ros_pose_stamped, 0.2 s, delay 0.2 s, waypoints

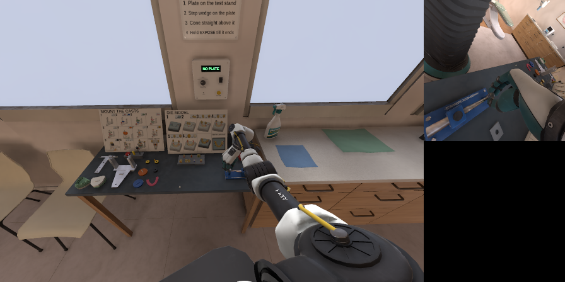R 491 -359 66, 0 0 -100, -22 98 0, 12, tips 15 33 125, 24 60 126, 6 60 126, -10 40 66, -21 39 60. Base. Head -26 41. Camera 69 -41 728, 68 -32 -66, -43 -90 0
pose: {position: {x: 0.4907, y: -0.3586, z: 0.0657}, orientation: {x: -0.109, y: 0.994, z: -0.001, w: 0.001}}
gripper: {position: 0.0119}
thumb: {thumb_x: 0.0148, thumb_y: 0.0335, thumb_z: 0.1252}
index: {index_x: 0.0239, index_y: 0.0603, index_z: 0.1257}
middle: {middle_x: 0.0061, middle_y: 0.0605, middle_z: 0.1260}
ring: {ring_x: -0.0096, ring_y: 0.0399, ring_z: 0.0659}
little: {little_x: -0.0212, little_y: 0.0391, little_z: 0.0596}
base: {forward: 0.0000, left: 0.0000, turn_left: 0.000}
head: {pan: -0.446, tilt: 0.712}

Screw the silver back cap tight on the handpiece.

pose: {position: {x: 0.4896, y: -0.3587, z: 0.0657}, orientation: {x: -0.005, y: 1.000, z: -0.001, w: 0.000}}
gripper: {position: 0.0000}
thumb: {thumb_x: 0.0153, thumb_y: 0.0428, thumb_z: 0.1236}
index: {index_x: 0.0239, index_y: 0.0543, index_z: 0.1248}
middle: {middle_x: 0.0061, middle_y: 0.0545, middle_z: 0.1250}
ring: {ring_x: -0.0097, ring_y: 0.0392, ring_z: 0.0652}
little: {little_x: -0.0209, little_y: 0.0389, little_z: 0.0592}
base: {forward: 0.0002, left: -0.0001, turn_left: 0.000}
head: {pan: -0.444, tilt: 0.711}
